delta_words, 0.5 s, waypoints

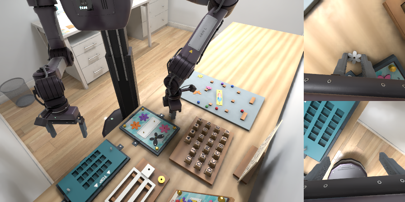R -348 536 356, -6 98 -17, -100 -6 0, 110. L 66 634 519, 0 100 0, 15 0 -99, 29. Base. Camera 646, -4 72 69, 100 5 0

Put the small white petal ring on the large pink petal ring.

R near 1 L left 5 up 35 near 5 tipaway 0 close 6 B500500500
